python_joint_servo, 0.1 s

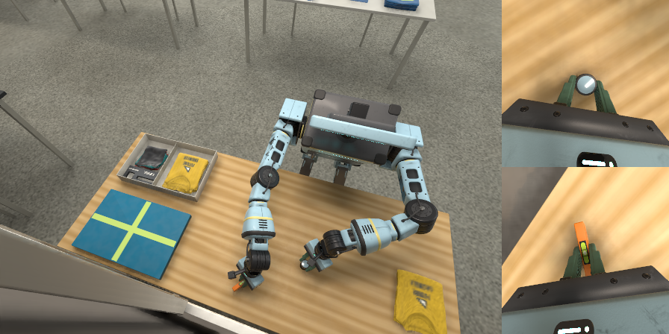R joints 127 8 -115 29 95 -70 59, 774 -247 28, 30 -21 -93, -60 -80 -1, 15. L joints 133 13 -109 79 94 -53 22, 626 -20 30, 29 -30 -91, -71 -70 0, 35. Torso joints 311. Base. Camera 901 -150 1136, -51 -19 -84, -32 95 -2
right.servo_j([2.215, 0.143, -2.000, 0.502, 1.658, -1.218, 1.038])
right.gripper.move(0.015)
left.servo_j([2.321, 0.218, -1.902, 1.385, 1.633, -0.917, 0.390])
left.gripper.move(0.035)
torso.move(0.311)
base.move(0.000, 0.000, 0.000)

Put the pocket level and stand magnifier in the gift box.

right.servo_j([2.232, 0.149, -1.994, 0.515, 1.656, -1.233, 1.040])
right.gripper.move(0.009)
left.servo_j([2.327, 0.220, -1.897, 1.388, 1.637, -0.923, 0.389])
left.gripper.move(0.029)
